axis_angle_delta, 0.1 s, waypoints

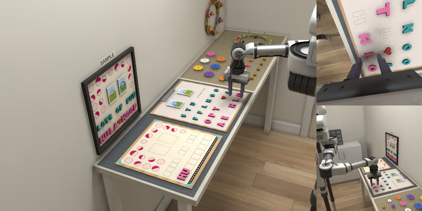R 564 -278 38, 0 0 -100, 100 2 0, 44. Base. Camera 135 1134 929, 44 -72 -54, -87 -48 -7

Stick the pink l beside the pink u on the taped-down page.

position: 0.0 0.0 -2.3; rotation: -0.19 0.45 -0.87 0.5
base: 0.1 0.0 0.0
